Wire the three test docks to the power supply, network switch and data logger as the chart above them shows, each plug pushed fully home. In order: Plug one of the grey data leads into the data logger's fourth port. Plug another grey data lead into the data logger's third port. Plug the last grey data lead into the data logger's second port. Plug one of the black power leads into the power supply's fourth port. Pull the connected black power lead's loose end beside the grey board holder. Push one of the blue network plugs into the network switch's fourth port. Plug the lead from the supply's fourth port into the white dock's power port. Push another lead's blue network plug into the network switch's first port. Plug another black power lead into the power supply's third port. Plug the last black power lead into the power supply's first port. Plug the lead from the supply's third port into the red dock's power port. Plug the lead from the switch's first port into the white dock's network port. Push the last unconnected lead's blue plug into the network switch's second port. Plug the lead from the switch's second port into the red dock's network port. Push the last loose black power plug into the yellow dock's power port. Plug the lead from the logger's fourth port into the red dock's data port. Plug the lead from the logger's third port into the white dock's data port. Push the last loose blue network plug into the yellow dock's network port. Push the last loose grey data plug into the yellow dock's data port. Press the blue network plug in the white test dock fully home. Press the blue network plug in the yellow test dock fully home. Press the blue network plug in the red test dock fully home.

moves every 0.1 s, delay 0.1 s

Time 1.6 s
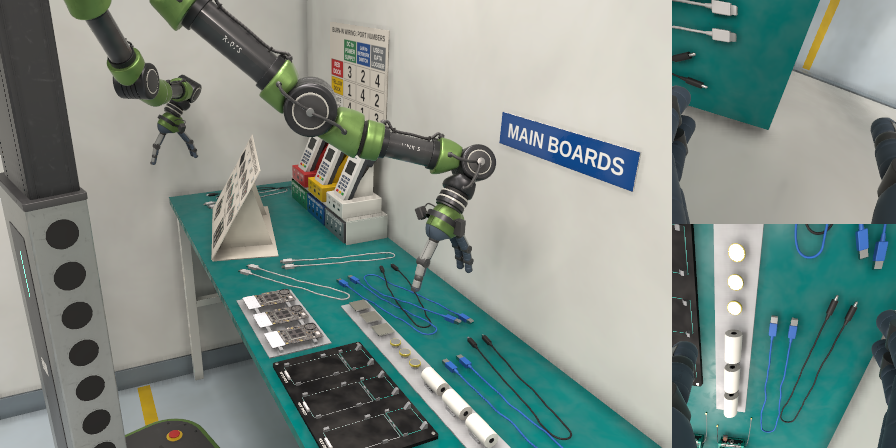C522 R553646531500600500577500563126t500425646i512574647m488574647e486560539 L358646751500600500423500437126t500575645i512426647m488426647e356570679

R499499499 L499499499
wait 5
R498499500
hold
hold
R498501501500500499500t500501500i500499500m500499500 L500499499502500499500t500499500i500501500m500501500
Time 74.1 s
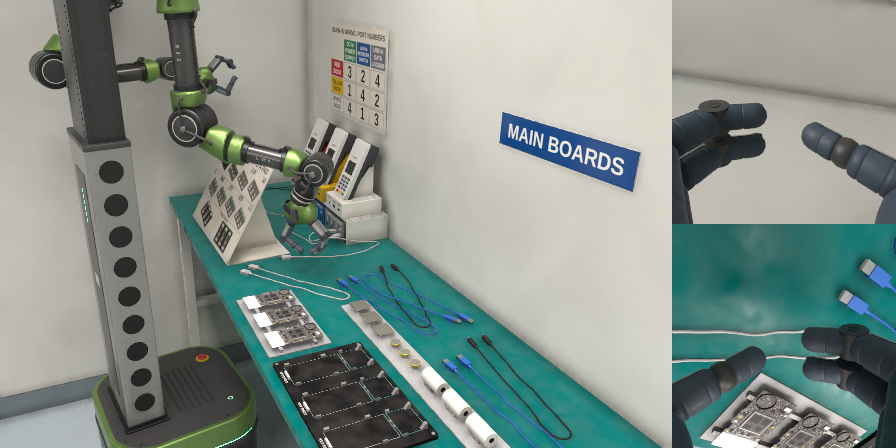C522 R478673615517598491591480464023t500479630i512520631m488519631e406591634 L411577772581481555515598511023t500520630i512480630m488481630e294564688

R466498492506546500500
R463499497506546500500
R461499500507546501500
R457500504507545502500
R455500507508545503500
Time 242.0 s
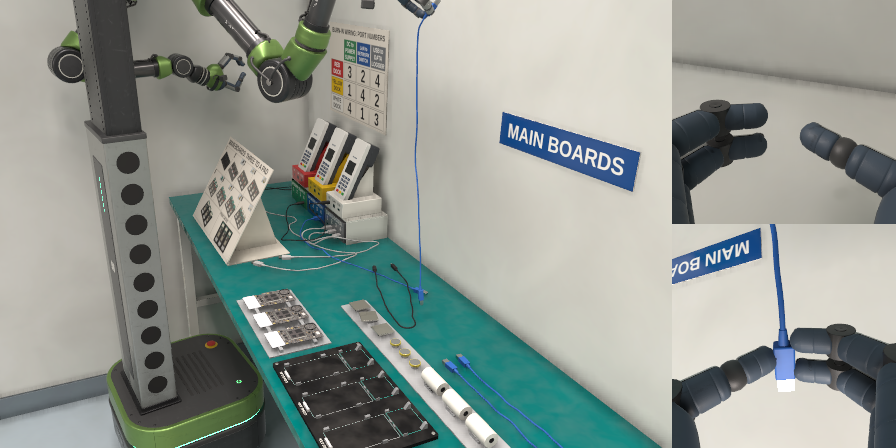C522 R547520579575565512484500599009t500487629i512513631m488513630e467559615 L416577792582481555516598511021t500519629i512481630m488482631e296564713

hold
hold
hold
hold
hold
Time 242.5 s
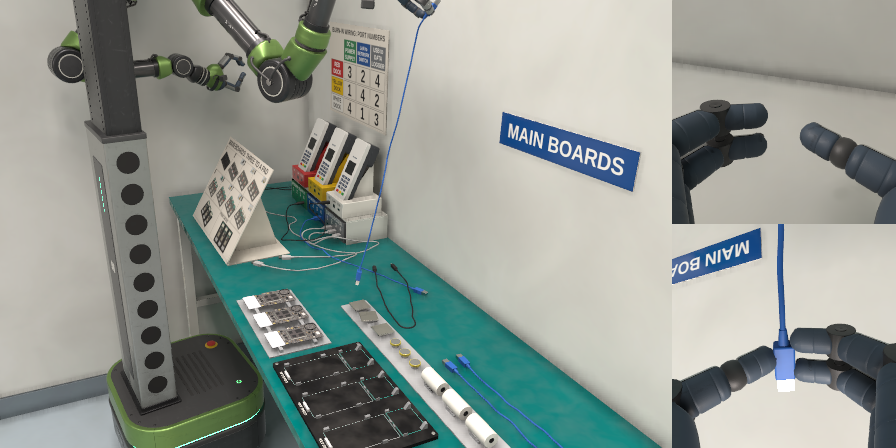C522 R547520579575565512484500599009t500487629i512513631m488513630e467559615 L416577792582481555516598511021t500519629i512481630m488482631e296564713

hold
hold
hold
hold
hold
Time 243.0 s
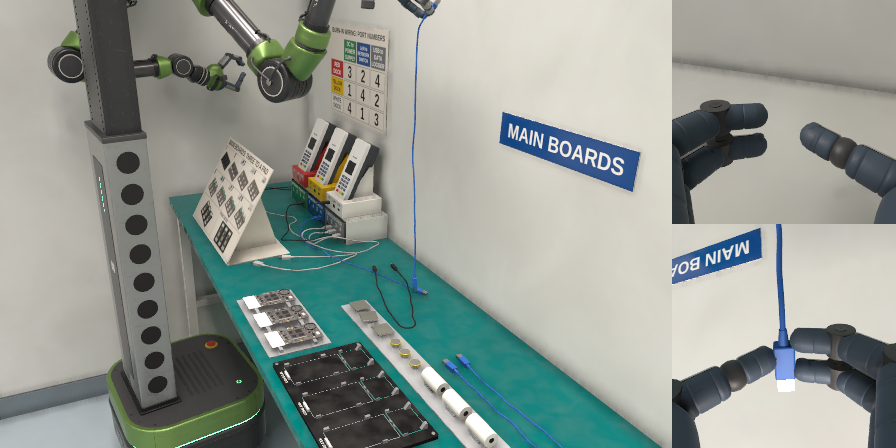C522 R547520579575565512484500599009t500487629i512513631m488513630e467559615 L416577792582481555516598511021t500519629i512481630m488482631e296564713

hold
hold
hold
hold
hold
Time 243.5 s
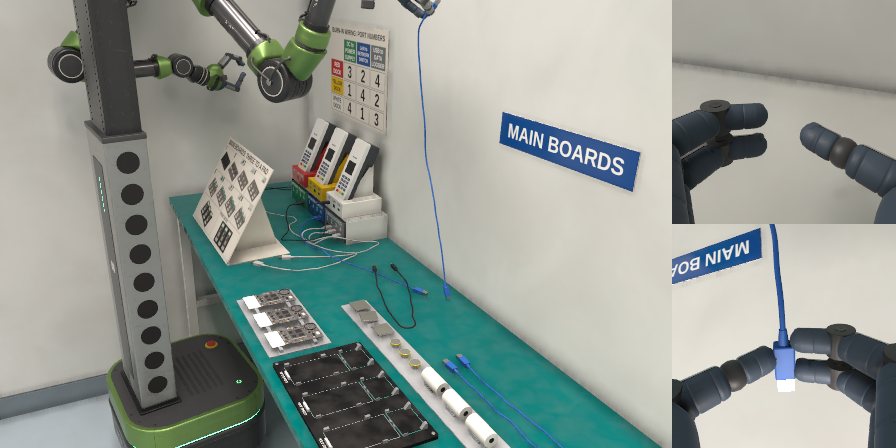C522 R547520579575565512484500599009t500487629i512513631m488513630e467559615 L416577792582481555516598511021t500519629i512481630m488482631e296564713

hold
hold
hold
hold
hold
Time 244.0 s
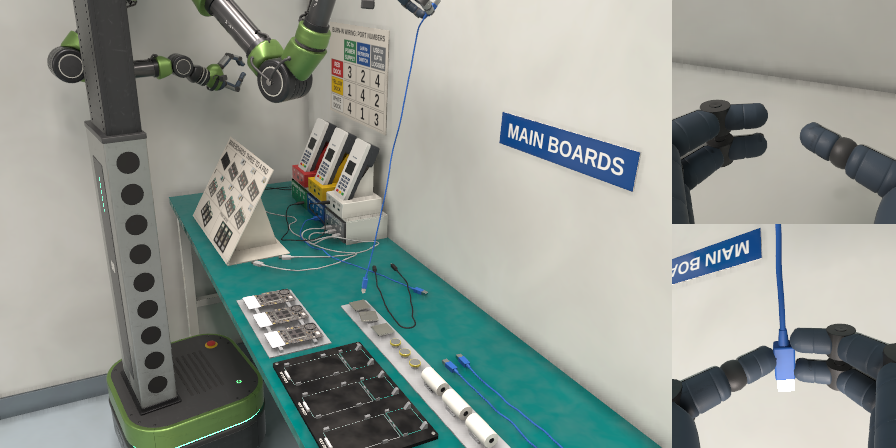C522 R547520579575565512484500599009t500487629i512513631m488513630e467559615 L416577792582481555516598511021t500519629i512481630m488482631e296564713

hold
hold
hold
hold
hold
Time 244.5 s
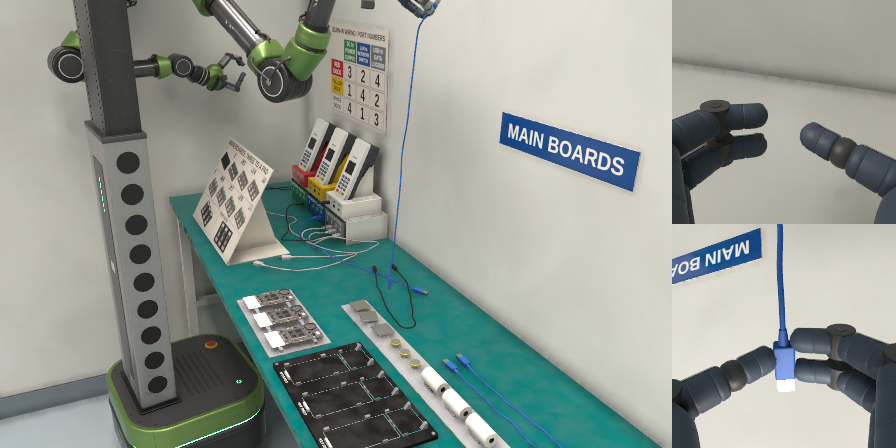C522 R547520579575565512484500599009t500487629i512513631m488513630e467559615 L416577792582481555516598511021t500519629i512481630m488482631e296564713

hold
hold
hold
hold
hold
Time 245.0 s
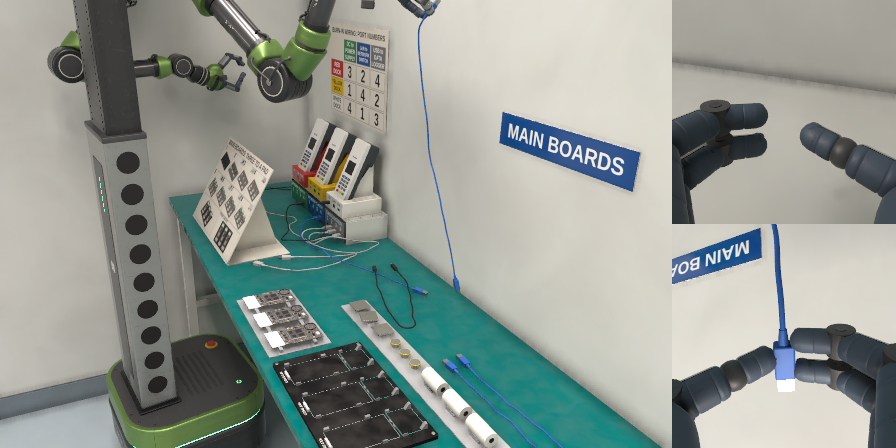C522 R547520579575565512484500599009t500487629i512513631m488513630e467559615 L416577792582481555516598511021t500519629i512481630m488482631e296564713

hold
R484492511501490496500
R469486522502481492500
R453482532504472489500
R446484537505469489500t500505498m500497499
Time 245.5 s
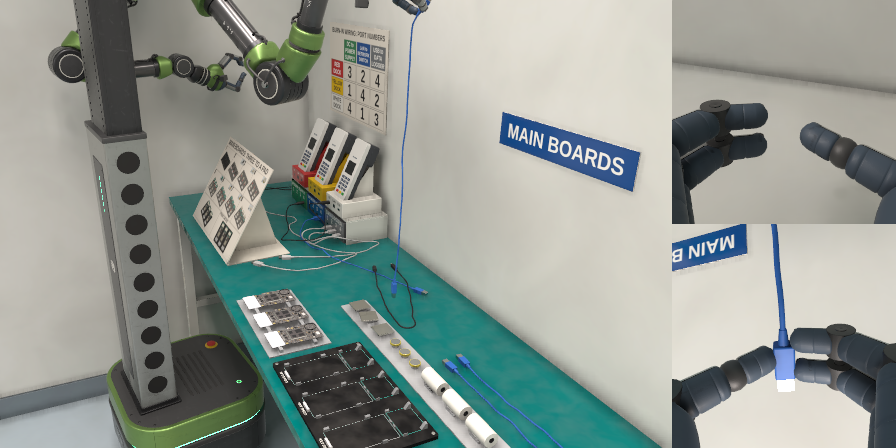C522 R544519582576562519476500597009t500487629i512513631m488513630e465560613 L416577793582481555515598511021t500519629i512481630m488482631e296564713

R442491540504469492500t500506497i500494497m500496499
R442500542503471495500i500493496m500496498
R444512543501474499500
R447522543500477501500
R451531542498480503500
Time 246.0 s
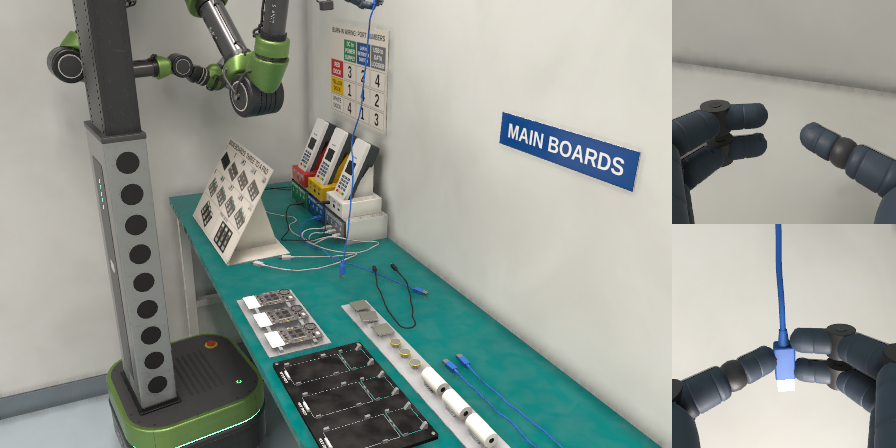C522 R521516598568552551440500580009t500487629i512513631m488513630e451567608 L416577792581481555516598511021t500519629i512481630m488482631e296564713

R456538541497481504500
R465545542495481505500
R474550542493482506500
R484555542492483507500
R493557541491484507500
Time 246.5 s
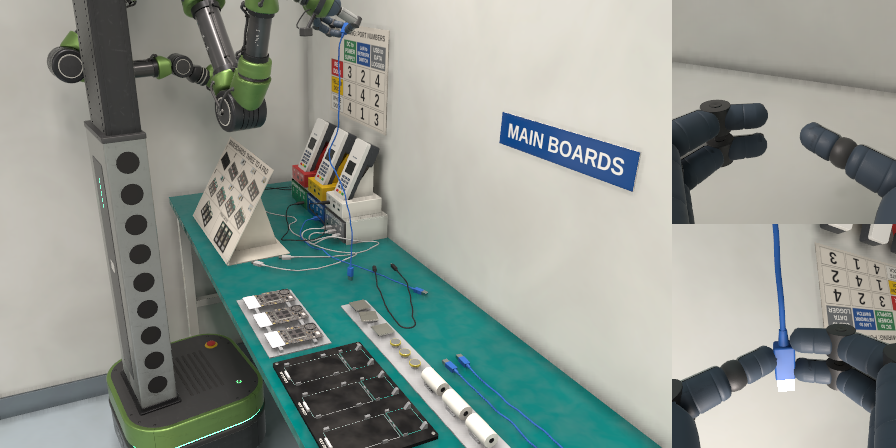C522 R503535617547560565419500559009t500487629i512513631m488513630e440578619 L416577792581481555516598511021t500519629i512481630m488482631e296564713

R500559540490485507500t500504498i500495497m500497499
R504560540489487506500
R504560539489489506500
R504560539488491506500t500505497i500494497m500496498
R502559539487494506500t500506497
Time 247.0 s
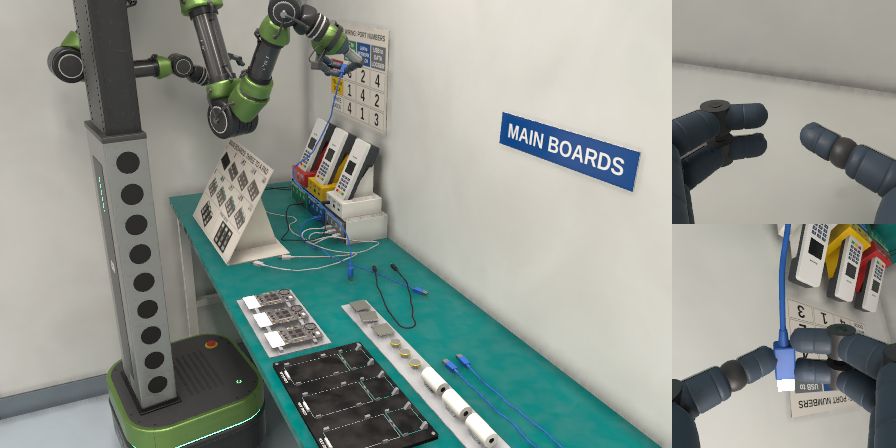C522 R503560634528573562409499542009t500487629i512513631m488513631e431587638 L416577793582481555515598511021t500519629i512481630m488482631e296564713

R499559539486496506500i500493496m500495497
R494559540485500506500
R488558541485503506500
R483556543484507507500
R479554543483511508500
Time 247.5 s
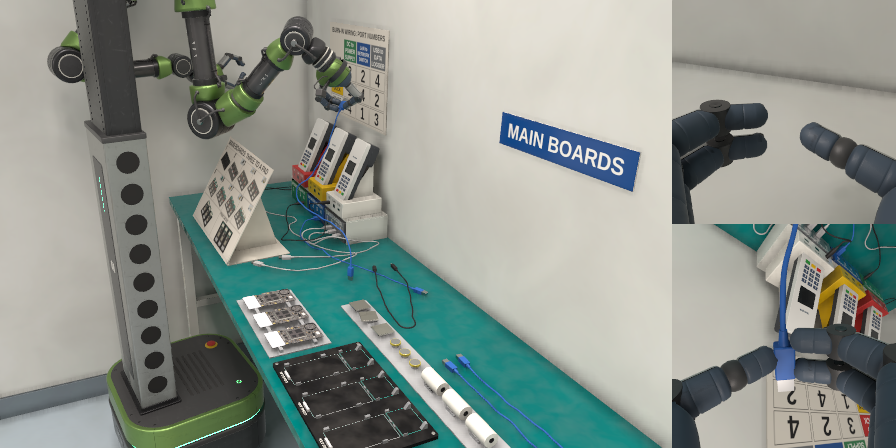C522 R501586650519586547408499540009t500487629i512513631m488513630e414591654 L416577793581481555515598511021t500519629i512481630m488482631e296564713

R475552544483514509500t500504498i500495497m500497499
R473551543483516510500
R472550543484518510500
R472549543485519510500m500496498
R471549544486519510500t500505498i500494497
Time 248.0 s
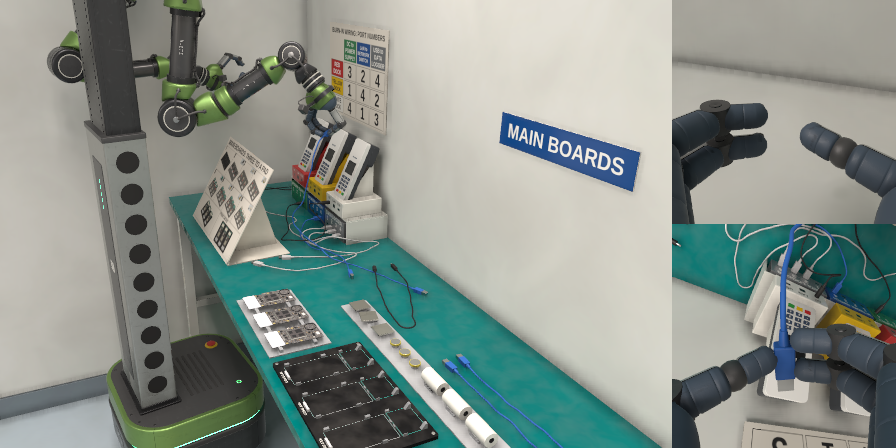C522 R490608668513597521419499558009t500487629i512513631m488513631e392589654 L415577793581481555516598511021t500519629i512481630m488482631e296564713

R471548544488519510500t500506497i500493496m500495497
R472548545491519509500
R473548545493518508500
R474549546495516507500m500495498
R474550546497514506500
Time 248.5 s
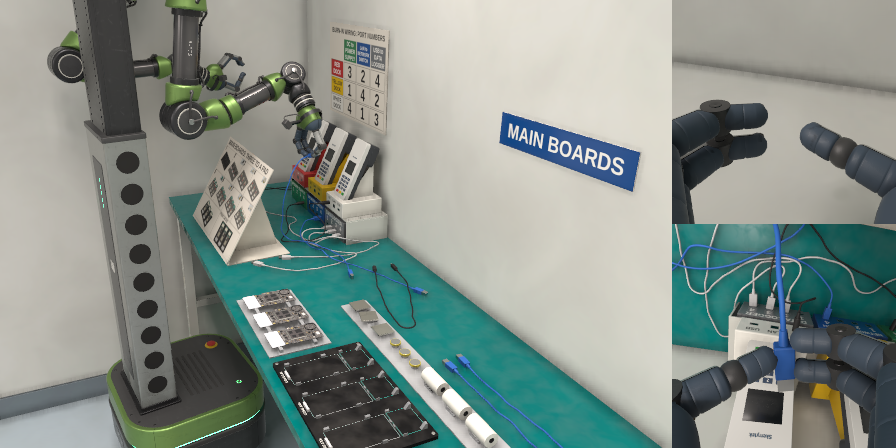C522 R478629686504600503438500578009t500487629i512513631m488513630e396589646 L416577793582481555516598511021t500519629i512481630m488482631e296564713

R476550547499512504500
R478550547500511503500
R479550548500510502500
R481550548501510501500
R481550549501509501500
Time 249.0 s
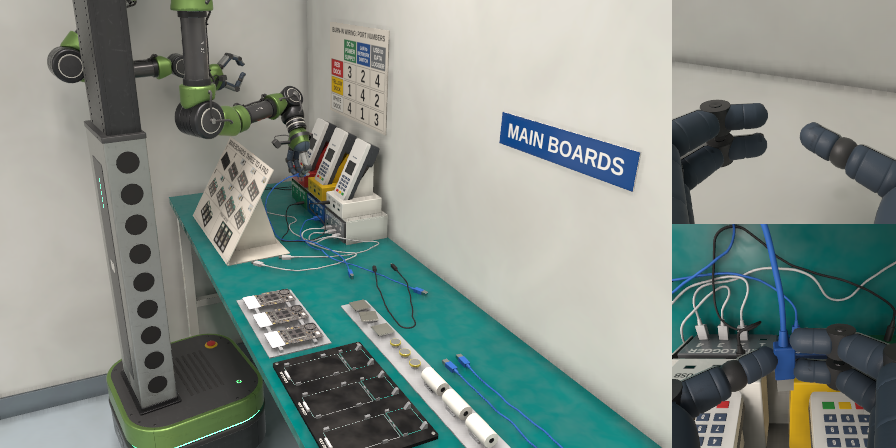C522 R468650705500600499452501588008t500487629i512513631m488513630e406591652 L416577793581481555516598511021t500519629i512481630m488482631e296564713

R482550548502507500500
R483552546
R484554542503501500500
R489556537503499500500
R496555533504498499500
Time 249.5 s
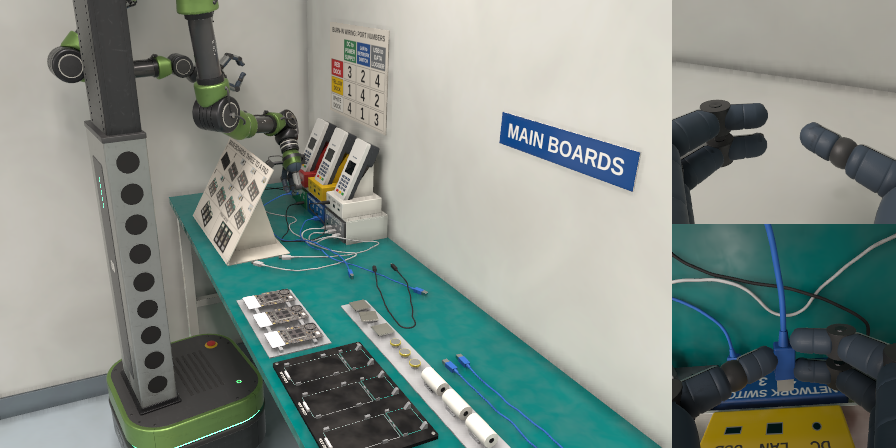C522 R461670723501600500458501591008t500487629i512513631m488513630e415590666 L416577793581481555516598511021t500519629i512481630m488482631e296564713

R508546527503497499500
R516534521t500506496i500495498
R515519512502499500500
hold
hold
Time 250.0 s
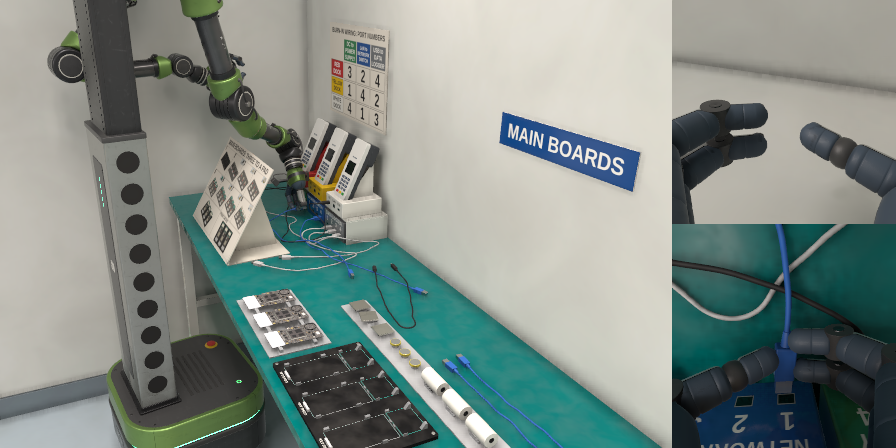C522 R464688734501600503456498590007t500488628i512511630m488513630e423586683 L416577793582481555516598511021t500519629i512481630m488482631e296564713

Rt500504499i500496499m500496498
hold
hold
hold
hold
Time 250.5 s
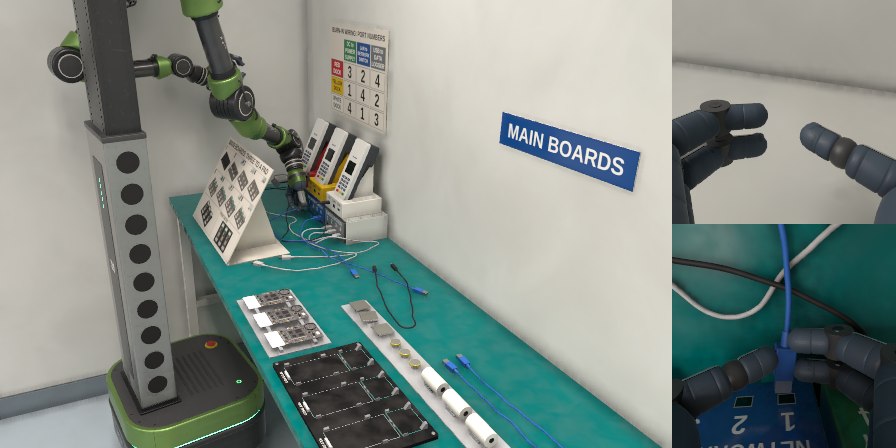C522 R464689734502600504456497590007t500488629i512511631m488513631e423586683 L416577793582481555516598511021t500519629i512481630m488482631e296564713

R501500500
hold
hold
hold
hold
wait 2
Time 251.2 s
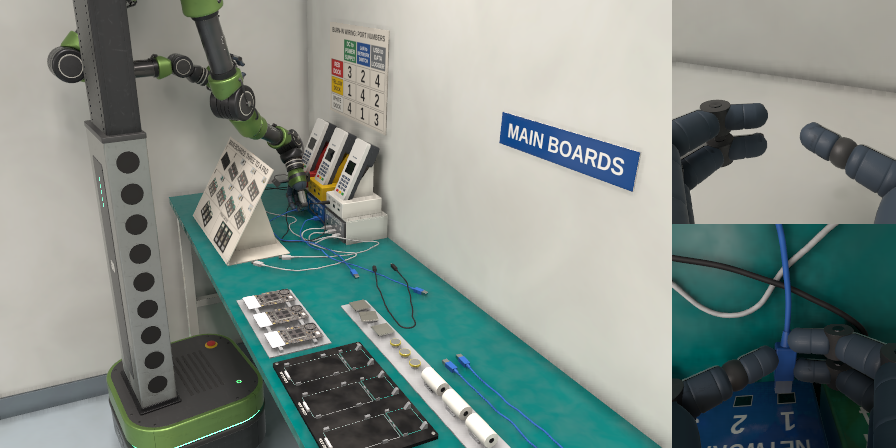C522 R464689734501600504456497590007t500488629i512511631m488513631e423586683 L416577793582481555516598511021t500519629i512481630m488482631e296564713

R501499499500496502500
R503499499501493504500
R504499500502490506500
R505500500502490506500
R503500500501492504500
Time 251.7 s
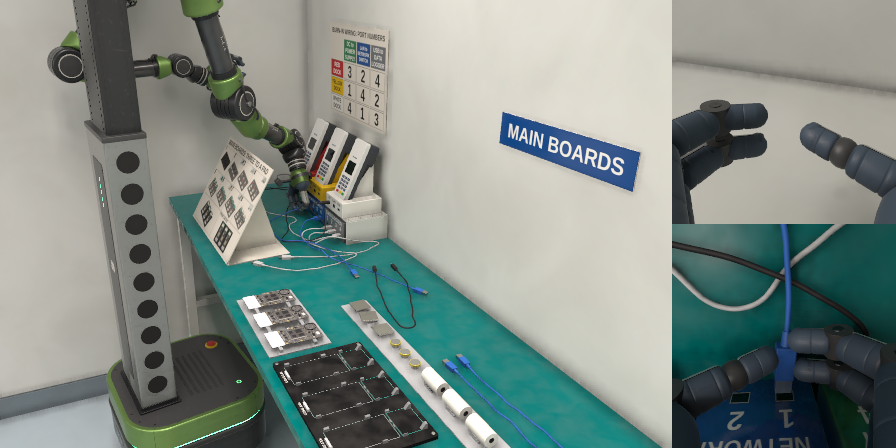C522 R465688735496600505449494586007t500488629i512511631m488513631e424586683 L416577793582481555516598511021t500519629i512481630m488482631e296564713

hold
hold
hold
hold
hold
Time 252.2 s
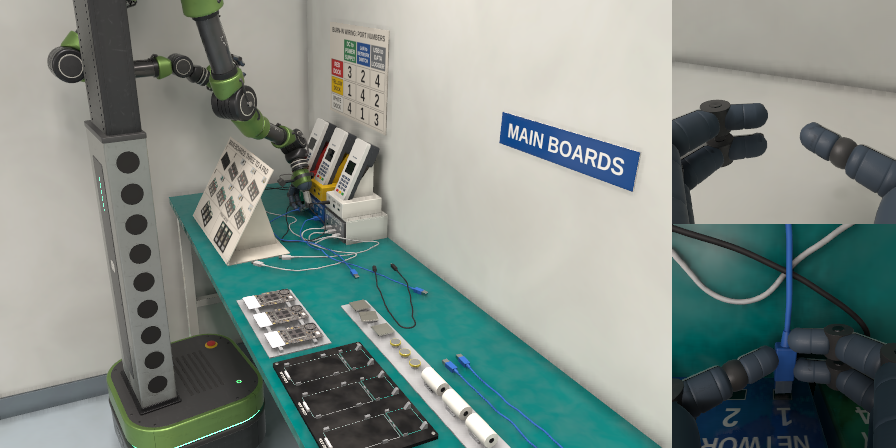C522 R466689735494600505445492583007t500488629i512511631m488513631e424586683 L416577793582481555516598511021t500519629i512481630m488482631e296564713

hold
R499499499
hold
hold
hold
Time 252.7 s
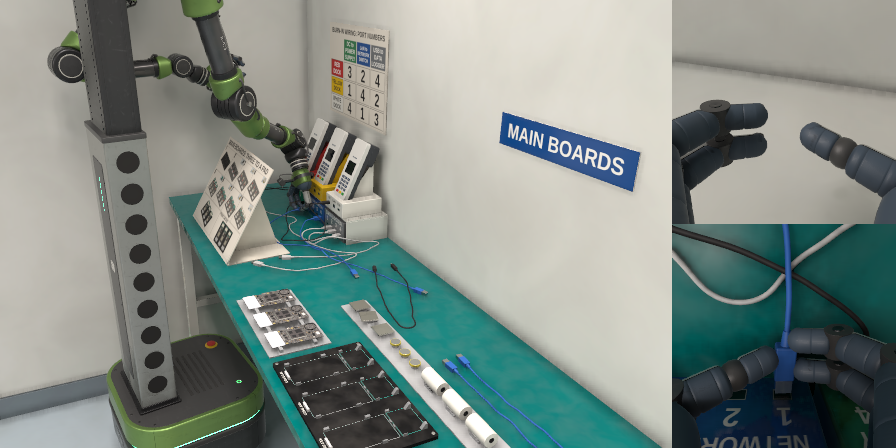C522 R466688735494600505445492583007t500488629i512511631m488513631e424586682 L416577793582481555516598511021t500519629i512481630m488482631e296564713

R500500500501501501500
R501501500t500504498i500497498m500497498
R503500501t500503498
R505500501500500501500
R506499502m500497499
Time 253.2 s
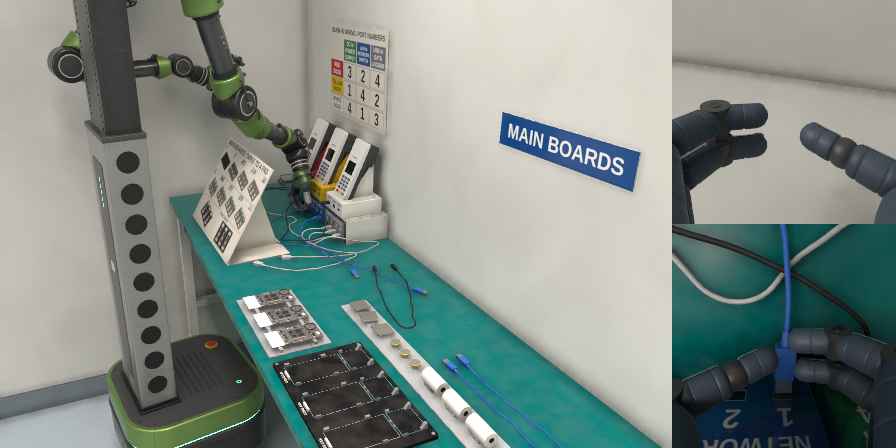C522 R466689735493600506446491584007t500488629i512511630m488513630e425586683 L416577793582481555516598511021t500519629i512481630m488482631e296564713

R506499502t500503499i500498499
hold
R503499501
Rt500504498i500497498m500496498
hold
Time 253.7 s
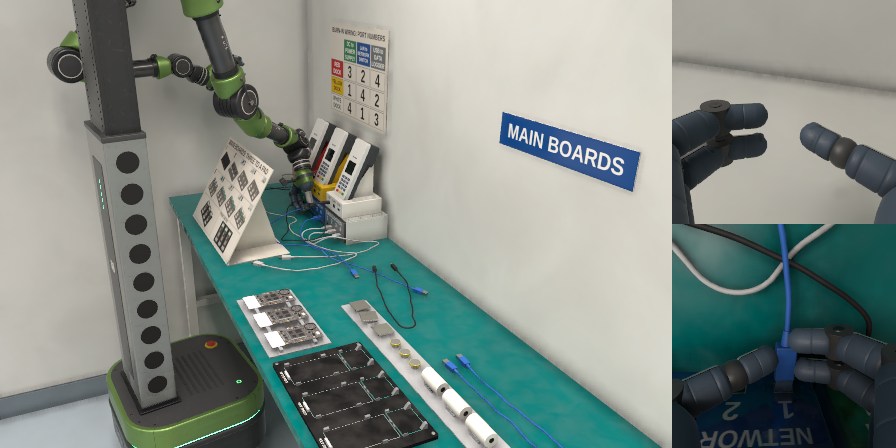C522 R467689735493600506446491583008t500488629i512511631m488513631e426585684 L415577793582481555516598511021t500519629i512481630m488482631e296564713

hold
R504499502501500498500t500507496i500494497m500494497
R505499502502501496500t500511492i500491495m500490494
R507498503503501494500t500512492i500490495
R507498503503501494500
R508498504m500490495
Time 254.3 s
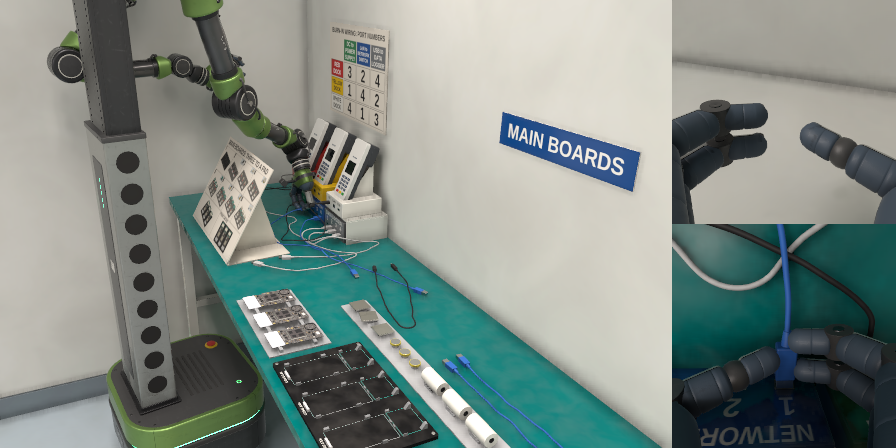C522 R468689736497600508446492584006t500489628i512511630m488513630e425586683 L415577793582481555516598511021t500519629i512481630m488482631e296564713

R509498504502500497500
R511498505
R512498506
hold
hold
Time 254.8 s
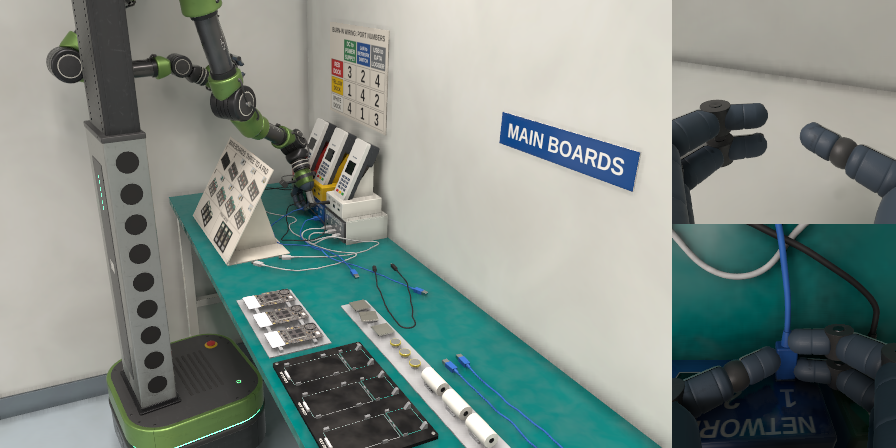C522 R470689736500600510446492584006t500489628i512511629m488513631e425586682 L415577793581481555516598511021t500519629i512481630m488482631e296564713

hold
R504499502
R500499499
R499500498
R498500498
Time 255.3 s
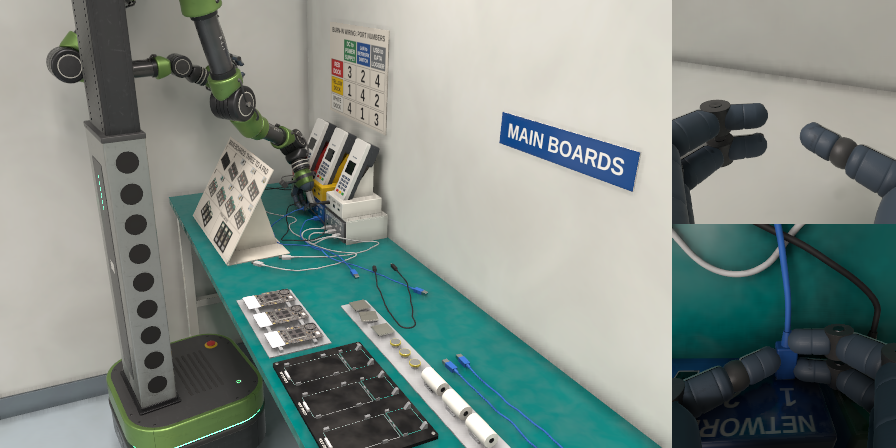C522 R470689736502599510446492584006t500489628i512511630m488513631e424586682 L415577793581481555516598511021t500519629i512481630m488482631e296564713

R498500498
hold
hold
hold
hold
Rt500506496i500494497m500493496
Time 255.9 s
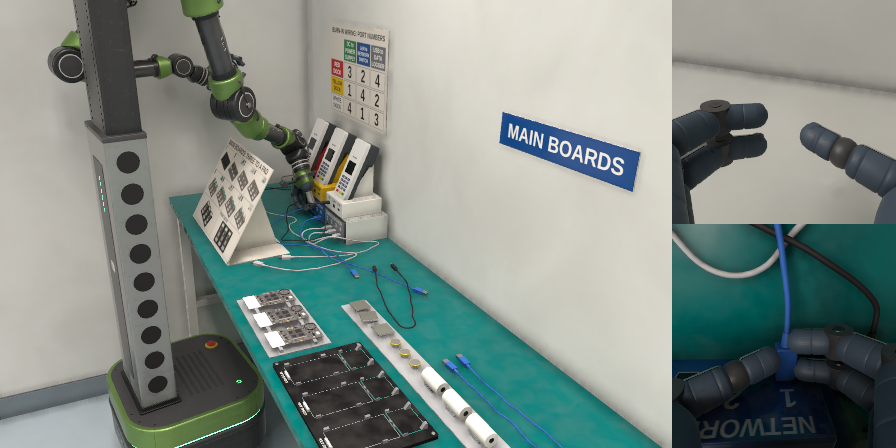C522 R470689736501599510446492584006t500489628i512511630m488513631e424586681 L416577793582481555516598511021t500519629i512481630m488482631e296564713

Rt500498500i500502500m500500499
Rt500492502i500507501m500505500
Rt500492502i500508502m500506500
Rt500492501i500508501
Rt500497501i500503501
Rt500499500i500501500
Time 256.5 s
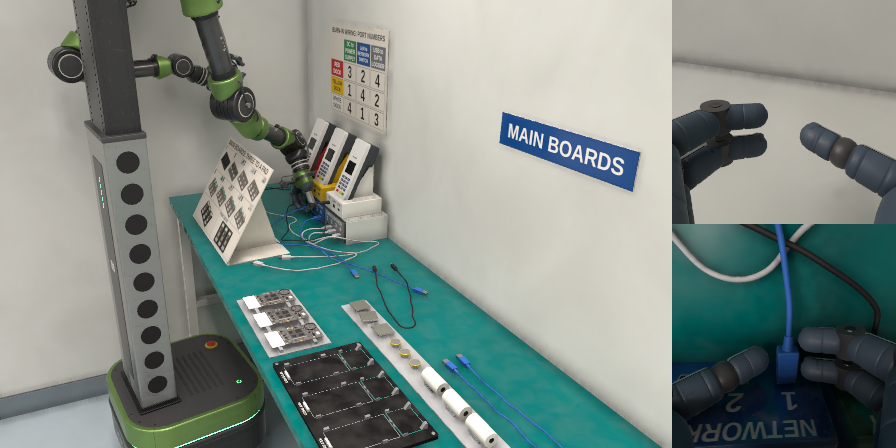C522 R469689736501599510446492584020t500481630i512518631m488518631e424586681 L416577793582481555516598511021t500519629i512481630m488482631e296564713

R499499500m500500499
R496495499m500499500
R493490497
R487483494
R484478492
R486482492
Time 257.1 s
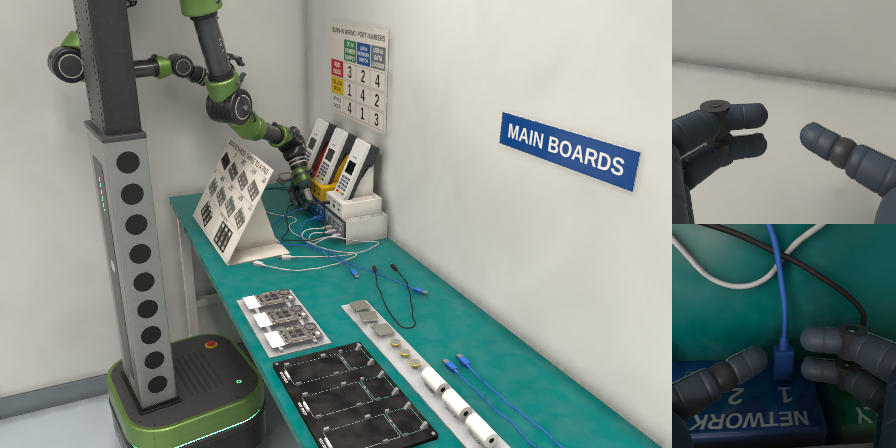C522 R467685735501599510446492584022t500480630i512519631m488518631e422587678 L416577793582481555516598511021t500519629i512481630m488482631e296564713

hold
hold
R500499500
hold
hold
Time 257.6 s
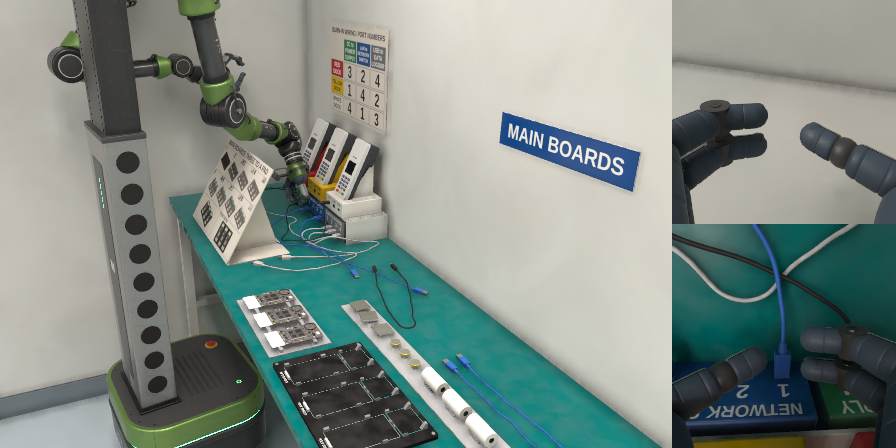C522 R464682733501599510446492584022t500480630i512519631m488518631e418589673 L416577793582481555516598511021t500519629i512481630m488482631e296564713

hold
R498494494500513500500
R496487487501525500500
R497479476506537499500
R499474467511541498500
